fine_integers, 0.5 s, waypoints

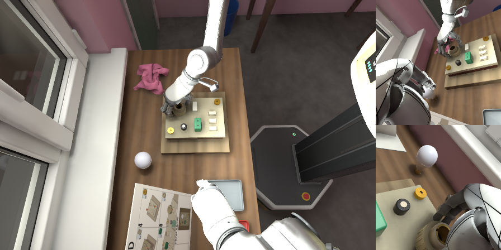R 632 -93 92, 0 -1 -100, 86 51 -1, 61, tips 12 12 134, 26 89 136, 7 90 136, -11 43 70. L 532 269 288, 0 0 -100, -50 86 0, 74, tips 9 10 133, 16 -112 134, 6 -47 80, -11 -43 71. Base. Camera 578 290 871, 2 -37 -93, -100 0 -3
63231,-9329,9237,15493,27232,-176,6125,1225,1193,13390,2577,8913,13585,719,8961,13579,-1062,4335,6992,53249,26904,28791,8197,-30307,5,7391,873,1026,13292,1641,-11236,13418,648,-4734,7995,-1059,-4341,7091,0,0,0

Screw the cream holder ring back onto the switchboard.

63431,-9529,9037,-1123,31411,-50,6121,1229,1213,13388,2580,8963,13585,722,8952,13584,-1061,4346,7056,53238,26916,28777,8192,-30305,1,7396,884,981,13328,1613,-11235,13421,626,-4675,7987,-1063,-4382,7064,0,2,2
